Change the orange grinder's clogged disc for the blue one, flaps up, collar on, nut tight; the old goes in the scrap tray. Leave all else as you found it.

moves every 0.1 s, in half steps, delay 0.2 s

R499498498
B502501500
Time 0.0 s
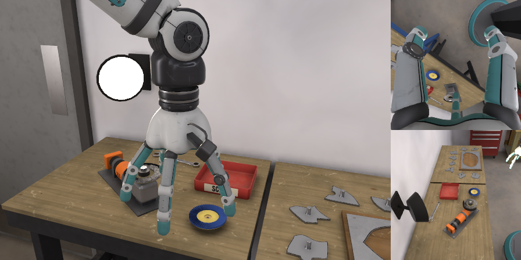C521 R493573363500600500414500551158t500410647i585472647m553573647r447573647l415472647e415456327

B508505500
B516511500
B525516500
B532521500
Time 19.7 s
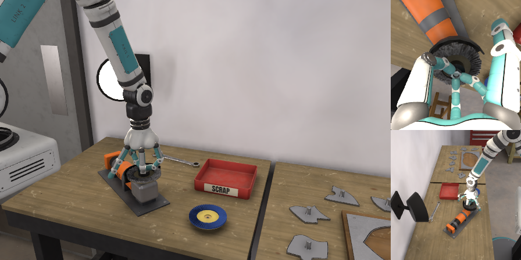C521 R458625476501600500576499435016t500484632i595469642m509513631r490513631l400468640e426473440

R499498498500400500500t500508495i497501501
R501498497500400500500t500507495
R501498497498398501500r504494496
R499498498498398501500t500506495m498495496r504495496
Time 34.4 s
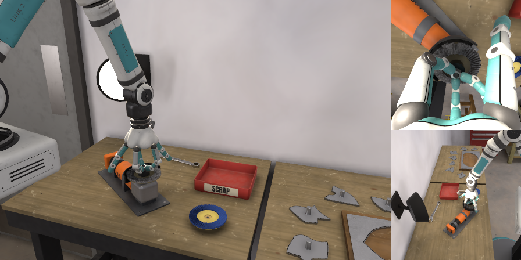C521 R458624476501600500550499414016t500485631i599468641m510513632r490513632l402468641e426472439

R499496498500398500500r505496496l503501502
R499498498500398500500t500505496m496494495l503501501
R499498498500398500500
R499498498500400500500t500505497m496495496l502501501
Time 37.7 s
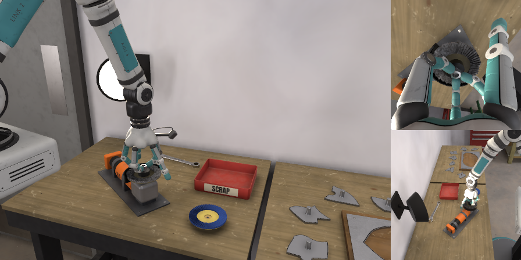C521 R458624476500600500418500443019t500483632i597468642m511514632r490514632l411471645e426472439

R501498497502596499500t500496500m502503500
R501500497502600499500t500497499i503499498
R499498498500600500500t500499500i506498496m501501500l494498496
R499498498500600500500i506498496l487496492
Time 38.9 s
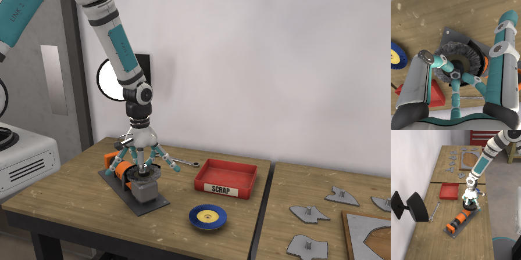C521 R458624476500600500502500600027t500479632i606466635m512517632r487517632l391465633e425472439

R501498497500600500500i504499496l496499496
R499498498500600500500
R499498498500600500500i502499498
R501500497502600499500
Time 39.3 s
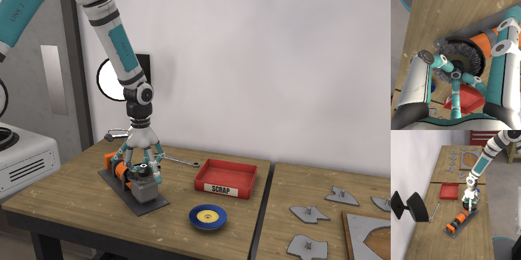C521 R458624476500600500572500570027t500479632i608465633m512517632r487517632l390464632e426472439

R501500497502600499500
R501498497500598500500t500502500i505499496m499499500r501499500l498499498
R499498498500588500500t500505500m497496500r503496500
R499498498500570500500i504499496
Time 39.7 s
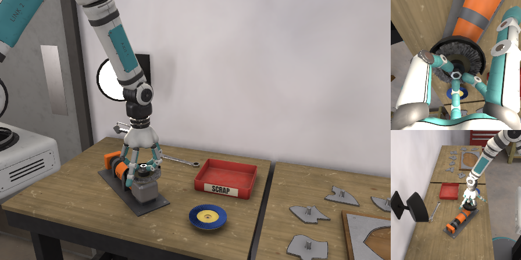C521 R458624476500600500600500500027t500479632i608465633m512517632r487517632l389464631e426472439

R501498497500540500500t500504500r503496500
Rt500500499i500499500m500499499r500500499
R498500497500502500500t500502498i496501504m498498498r501499498l501500501
R498498497500494500500t500504497i494502505m497497497r502497497l504501504
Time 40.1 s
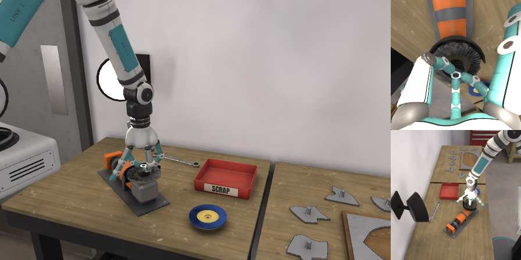C521 R458624476500600500591500458019t500484633i612464629m511514633r490514633l389464631e426472439

R499498498500466500500t500503497i494502505l507502506
R499498498500438500500t500502499i494502505r502498499l507503506
R501498497500416500500i494502505l506502505
R501498497501402502500t500502499i494502505r503498498
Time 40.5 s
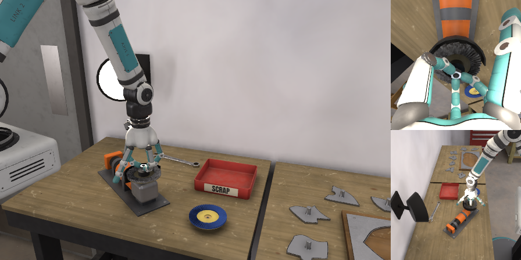C521 R458624476500600499597500475018t500485631i607465635m510514632r489514632l394465635e426472439

R499498498501398502500t500503498i494502504r503497498l503501502
R499498498500398500500i497501502m497496498
R499498498500398500500t500504498m497496497r504497498
R499498498500398500500i497501502l503501502
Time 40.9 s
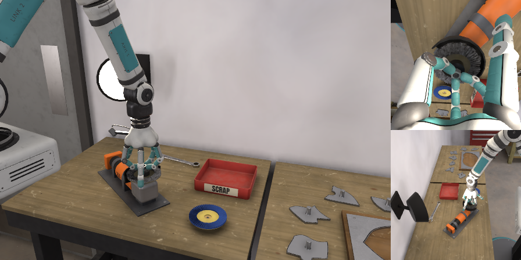C521 R458624476500600500588500547017t500485631i599468640m510514632r489514632l399467640e426472439

R499498498500398500500
R499498498500396500500l503501502
R499498498500396500500
R499498498500398500500
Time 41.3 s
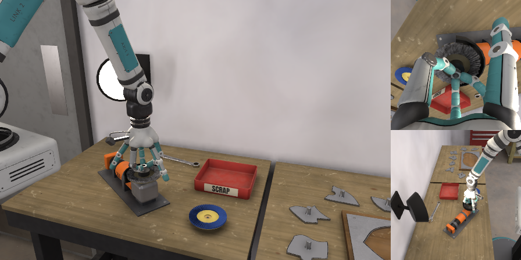C521 R458624476500600500529500596017t500485632i597468642m510513632r489514632l402468641e426472439

R501498497500398500500
R501498497500398500500
R499498498500398500500
R499498498500398500500
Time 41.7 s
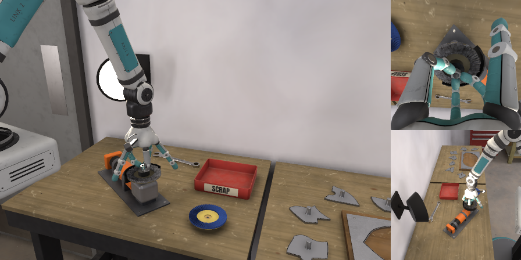C521 R458624476500600500452500588017t500485632i596469642m510513632r490514632l403468642e426472439

R499498498500398500500
R499498498500398500500
R498498497500398500500
R498498497500400500500
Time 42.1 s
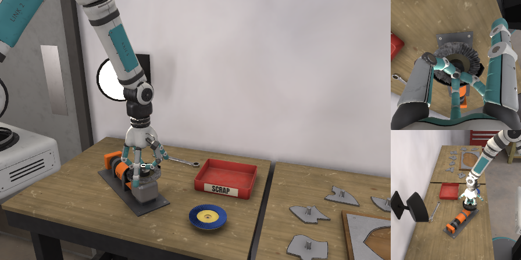C521 R458624476500600500404500528017t500485632i596469642m510513632r490513632l403468642e426472439

R499498498500412500500
R501498497500430500500
R499496496500462500500
R499494498
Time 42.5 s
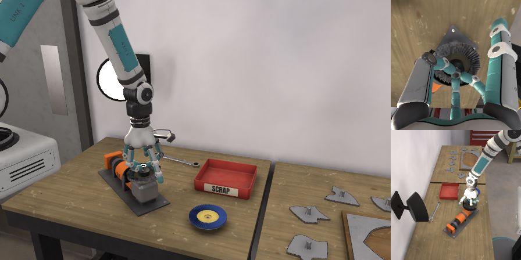C521 R458624476500600500409500459017t500485632i596469642m510513632r490513632l403468642e425472439

R499490498
R501488497
R501486497
R501486497
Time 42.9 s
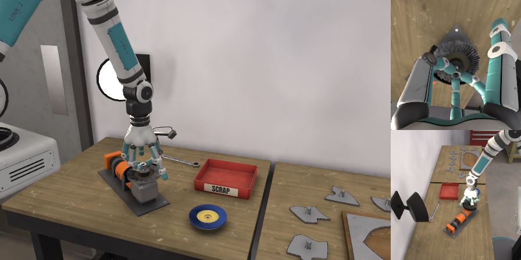C521 R458622476500600499413500450017t500485632i596469642m510513632r490513632l403468642e425471438

R499490498
R499494498
hold
hold
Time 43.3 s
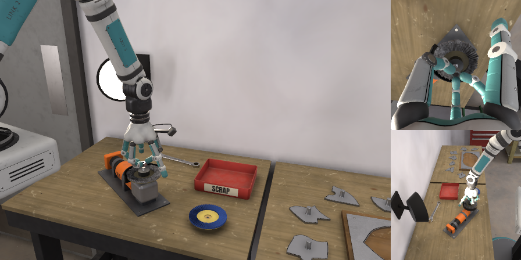C521 R458620476500600500413500450016t500485632i596469642m510513632r491514632l403468642e424470437

R501498497
Rm496498498
hold
hold
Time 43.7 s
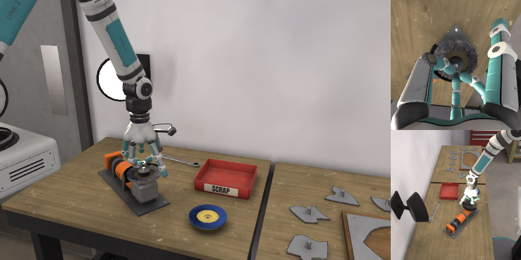C521 R458620476500600499413500450016t500485632i596469642m510513632r491514632l403468642e424470437

R481498500m498497498
R457498507500498500500t500502499m499498499
R427498512t500501500i502500499m500499500r501499499l499500499
R403500516i504499497l497499498
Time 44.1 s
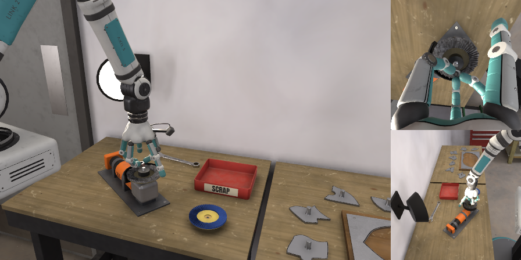C521 R455620476500600499413500450016t500485632i596469642m509513632r491514632l403468642e423469437

R388502518t500501499i505498496l496499497
R383508519i505498496r501498499
R383522519t500502499i502499499l498499498
R389542517
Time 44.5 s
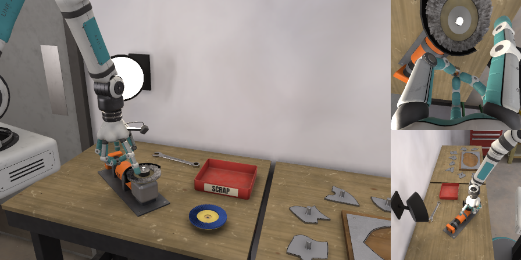C521 R433621480501600499414500449016t500485632i600468640m509513632r491514632l400468640e413467439

R409570514i500500499r500498499
R430590510i504499497l499500499
R458598506t500501499l499500499
R482596502i506498495r501499499l498500499
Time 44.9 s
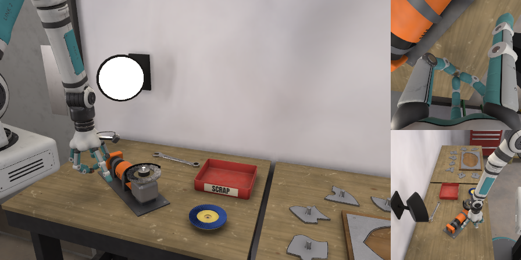C521 R411633484501600499414500449016t500485632i601467639m509513632r491513632l399467638e403472451

R496578498l498499499
R499556496503500501500l498499499
R501534497i503499497
R501520497
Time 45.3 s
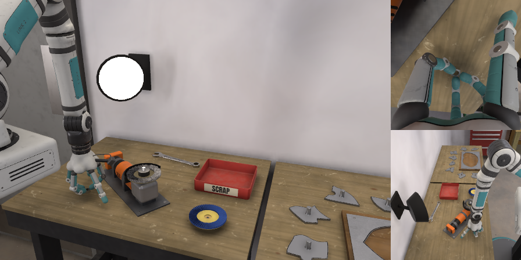C521 R407652485500600499414500450016t500485632i604466637m509513632r490513632l397467637e403487467

R501510497
hold
hold
R502498499
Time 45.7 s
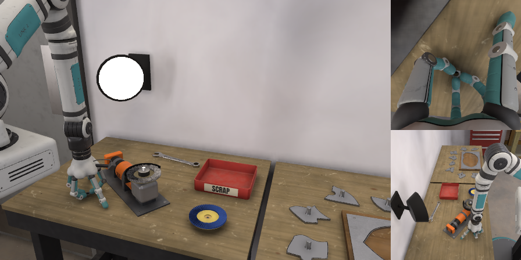C521 R407655485500600500414500449016t500485631i603466637m510514632r490514632l396466637e404492470

hold
hold
hold
R501498497m499497499
hold
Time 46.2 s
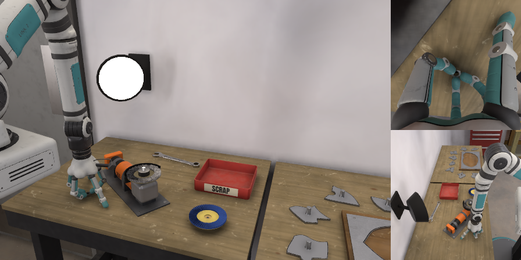C521 R407655485500600500414500449016t500485632i603466637m510513632r491513632l396466637e404491469

hold
hold
hold
R501498497
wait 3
Rt500501500i503499498m500499499r500499500
Rt500501500i501500500m500499500r500499500
Rt500499500m500501500r500501500
Rm501501500r499501500
Rt500498500m501502500r499502500
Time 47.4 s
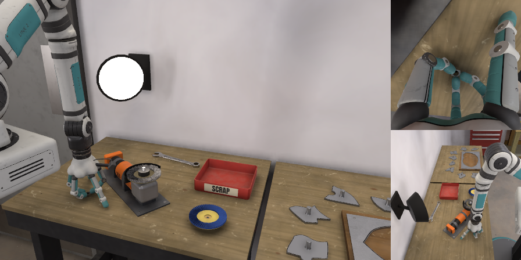C521 R407654485500600500414500449016t500485632i604466637m510513633r490513632l396466637e404491469

Rt500496500i503499497m502503500r498503500l498499498
Rt500493500i506498495m504505500r496505500l495498496
Rt500493500i504498496m503505500l493498494
Rl494498495
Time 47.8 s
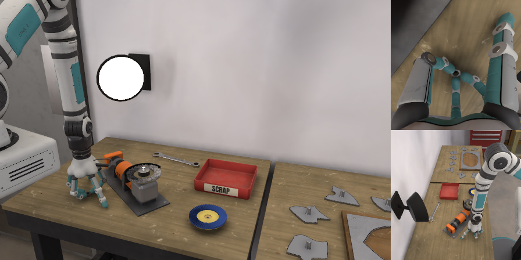C521 R407655485500600500414500449020t500483632i603467638m511514633r489515632l396466636e404491469

Ri504499497
Rl498499498
Ri510497491l499500499
Ri507498494
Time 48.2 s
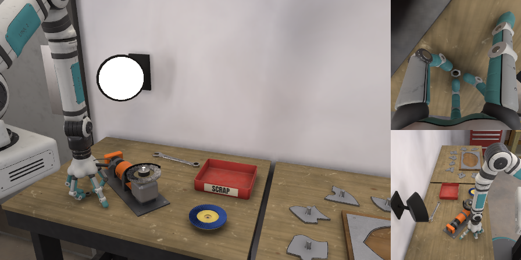C521 R407655485500600500414500449032t500476632i603466637m514519633r486519632l388463630e404491469

Ri504499497
Ri504499496
R501492497t500497500i502499498m502503500r498503500
R501478497t500495500m503505500r497505500
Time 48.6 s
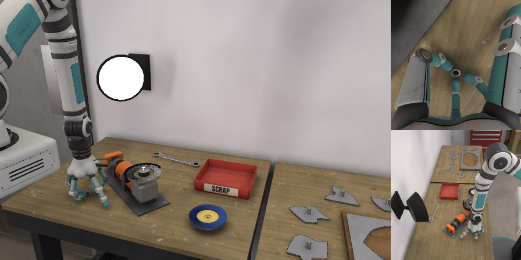C521 R407655485500600500414500449032t500476632i611464631m514519633r486519632l387463629e404491469

R499452496m503504500
R499416496
R508388497500504500500
R526378492500516500500
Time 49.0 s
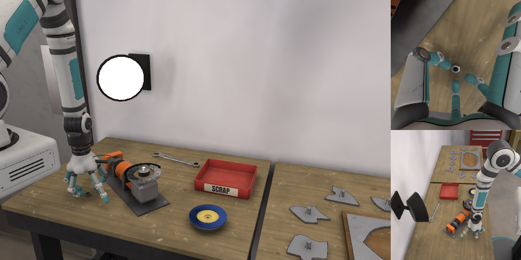C521 R407649485500600500414500450041t500471632i613463629m516523633r484523632l387463629e403486466

R552388488500534500500
R584414483498556501500
R613446479498574501500
R628474476500586500500
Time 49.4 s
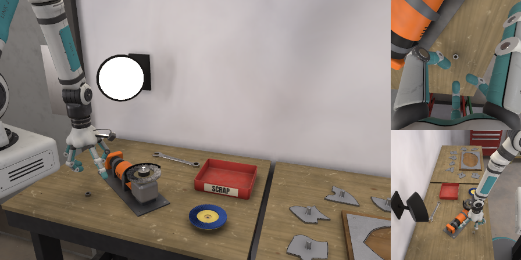C521 R412624484501600501408501461043t500471632i613463629m517524633r483524632l387463629e402468445

R631494474500590500500
R631502474499588498500
R618510476499578498500
R583524481499556498500
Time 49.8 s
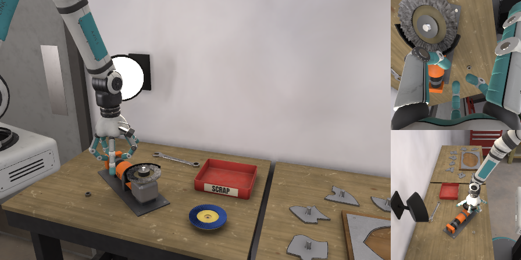C521 R439617479499600501403499522043t500471632i613463629m517524633r483524632l387463629e413465436

R549536487499534498500
R520540494
R506536498
R499526498
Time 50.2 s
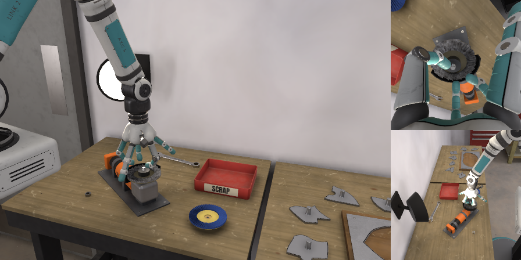C521 R457622475499600500421500562043t500471632i613463629m517524633r483524632l387463629e424471438

R499516498
R499506498
hold
Rr499500501
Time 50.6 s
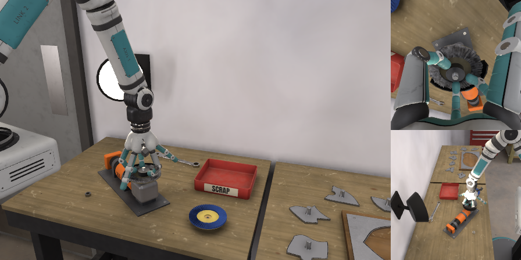C521 R458628476500600500422500563043t500471632i613463629m517524632r483524632l387463629e428474441

hold
Rt500503501m499498501r501498501
R501502497t500505501m498497501r502496501
Rt500505500m497496500r503496500
Rt500505500m497496500r503496500
Rt500499500m499499500r503496500
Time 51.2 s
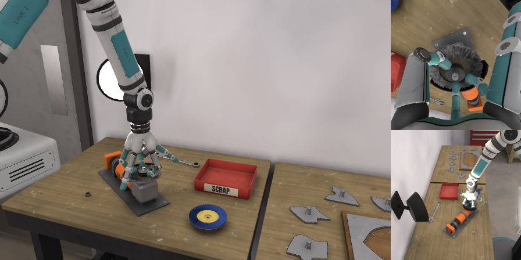C521 R458628476500600500422500563038t500473633i613463629m516522632r484522633l387463629e428475441

Rt500501498i499500501r501499499l501500501
Rt500503497i496501503m499498498r501498498l505502505
Ri494502505m499499499r501499498l506502505
Rt500504499i494502505m499498499l506502505
Rt500503499i494502505l505502504
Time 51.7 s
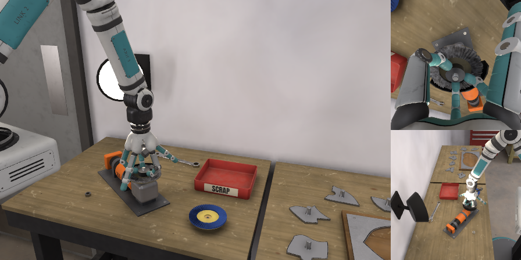C521 R458628476500600500422500563033t500475632i611464630m514519632r486519632l388464630e428475441

Ri494502505r502498499l506502505
Ri494502504l506502505
hold
R499494498i496501502l499500499
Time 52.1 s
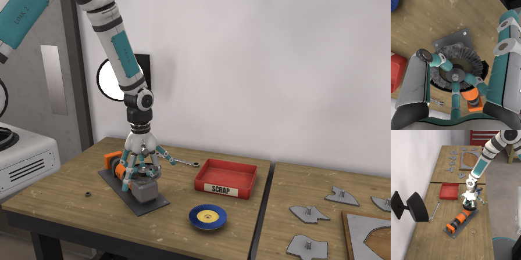C521 R458628476500600500422500563033t500476632i604466637m514519632r486519632l395466636e428475441

R501482497i496501502l498499498
R501468497
R499456498m498498499
R503458505500512500500l496498497
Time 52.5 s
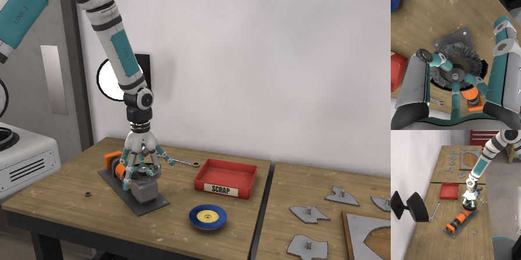C521 R458627476500600500422500563033t500476632i598468640m515519632r486520632l400468640e427474440

R513476523500538500500i501500500l495498496
R522492541500562500500
R527498552500578500500
R527498556500584500500
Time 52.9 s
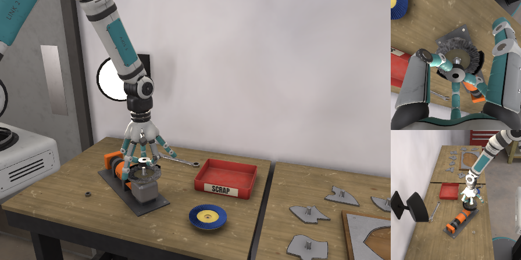C521 R459619478500600500431500573033t500476632i597468641m515520632r486520632l399467639e424470438

R527498556502586499500
R529498555502586499500
R529500555503586501500
R530504557503586501500
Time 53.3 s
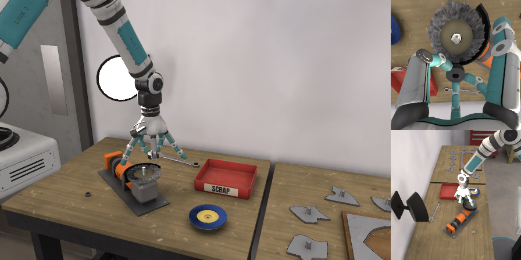C521 R465620491500600499487501599033t500476632i598468641m514520632r486520632l400467640e426475443

R530516557502586499500
R526538555500584500500
R525570548500576500500
R520596537502560499500
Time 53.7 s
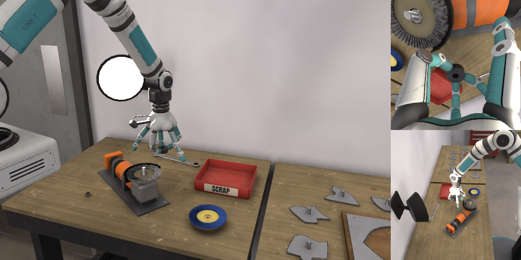C521 R472622504500600500551500586033t500476632i598468641m514520632r486520632l400467640e430483450

R511604521502536499500
R504596507502516499500
R502574499
R499550496
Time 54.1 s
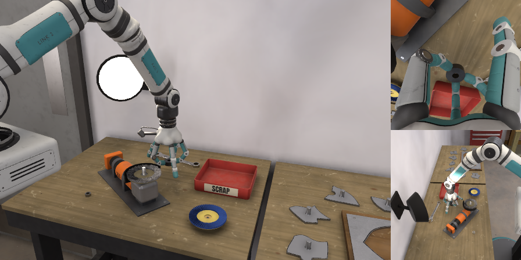C521 R476641513500600499583501555033t500476632i598468641m514520632r486520632l400467640e436500460

R499532496
R501518497
hold
hold
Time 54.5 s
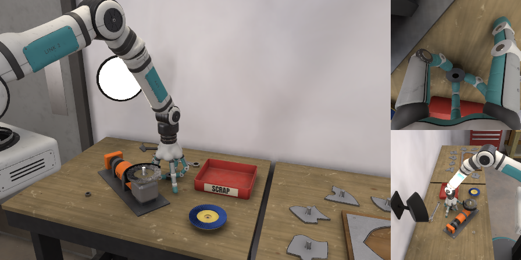C521 R476654513500600499584500554033t500476632i598468641m514520632r486520632l400467640e439510464

R499498498500500500500
hold
hold
R501498497
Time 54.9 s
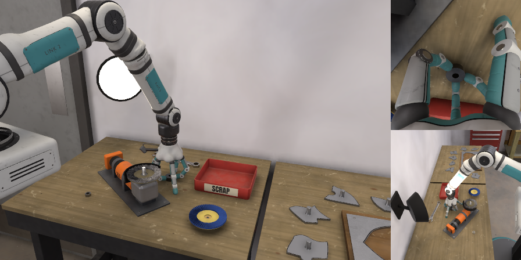C521 R476655513500600500584500554033t500476632i599467640m514520632r486520632l399467639e439511464

hold
R499498498
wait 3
Rt500501500m499499499r501499500l498500499
Rt500501500i499500500m500499500r500499500l499500500
Rt500499500i500499500m500501500r500501500
R501498497500500500500i501500500m501501500r500501499
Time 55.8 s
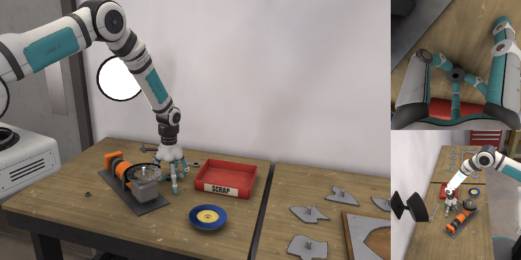C521 R476655513500600500584500554033t500476633i599468640m514520632r486520633l399467639e439510464

Rt500499499i500501500r499501499
Rt500499500i499501500m501501500r499501500
Rt500495500m503504500r497504500
Rt500494500i507498495m503505500r497505500l498499498
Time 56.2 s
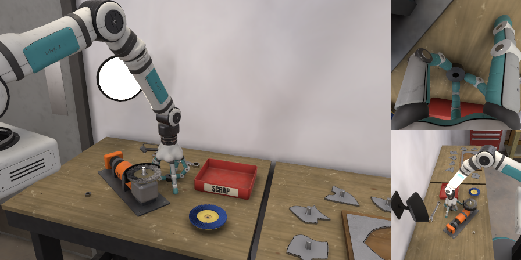C521 R476655513499600500584501554036t500474633i599467640m515521633r485521632l399467640e439510464

Ri511496492r497504500l492497493
Ri511496492l484495486
Ri507498494l486496488
Ri504499496l492498493
